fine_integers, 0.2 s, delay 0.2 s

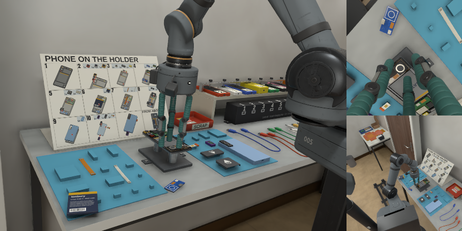R 387 -257 88, 1 -1 -100, 97 26 0, 38. Base. Camera 647 439 390, -34 -89 -30, -94 32 10
38733,-25670,8760,19002,24846,-76,3824,0,0,0

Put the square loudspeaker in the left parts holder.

38661,-25852,7970,19030,24914,28,3825,16,4,4
